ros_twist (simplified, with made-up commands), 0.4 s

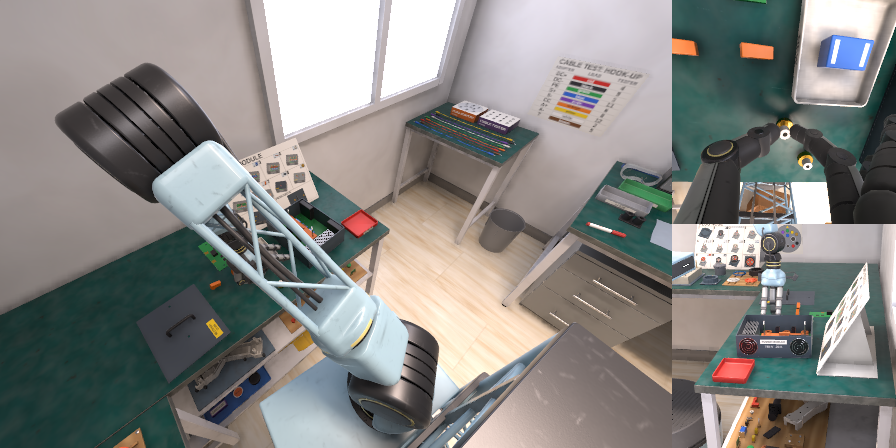R 597 114 44, 1 -10 -100, 22 -97 10, 11, tips 0 -17 175, 30 125 157, 0 17 179, -30 122 159. Camera 8 160 861, 57 -38 -73, -55 -84 0

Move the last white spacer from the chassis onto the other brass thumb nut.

twist: {linear: {x: -0.002, y: -0.001, z: -0.013}, angular: {x: 0.00, y: 0.00, z: 0.00}}
gripper: {position: 0.000}
thumb: {thumb_x: 0.000, thumb_y: 0.000, thumb_z: 0.000}
index: {index_x: 0.000, index_y: 0.000, index_z: 0.000}
middle: {middle_x: 0.000, middle_y: 0.000, middle_z: 0.000}
ring: {ring_x: 0.000, ring_y: 0.000, ring_z: 0.000}
